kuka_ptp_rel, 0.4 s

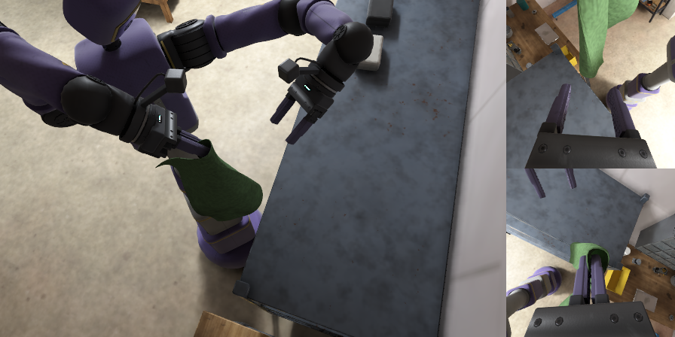R joints 169 2 -147 92 20 39 -64, 347 79 1712, 39 61 -69, 92 -23 32, 2. L joints 122 68 -97 78 144 -90 110, 348 231 1655, 14 -77 -62, -99 -5 -16, 47. Torso joints 833. Camera 644 88 2189, -42 10 -90, 43 90 -11

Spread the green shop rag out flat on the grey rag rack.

R: PTP_REL {A1 -1.76, A2 -6.08, A3 0.48, A4 -16.31, A5 -15.84, A6 19.76, A7 12.15}
R: GRIP(0.0)
L: PTP_REL {A1 -13.16, A2 1.59, A3 -0.57, A4 -5.19, A5 14.74, A6 -0.55, A7 -15.89}
